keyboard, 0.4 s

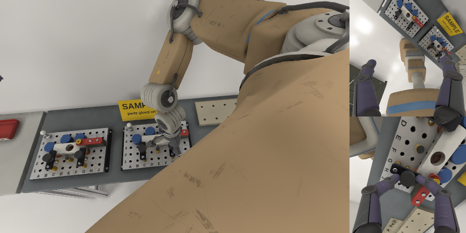R -12 631 227, 0 100 0, -49 0 87, 31, tips 0 -24 146, 0 24 147. L -342 193 129, 0 100 0, 66 0 75, 126, tips 0 75 146, 0 -74 147. Base. Head -49 60. Camera 720, 0 87 50, 100 0 0

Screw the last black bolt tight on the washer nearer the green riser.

R> e2 x21 thumb 0 17 -6 index 0 -22 -8
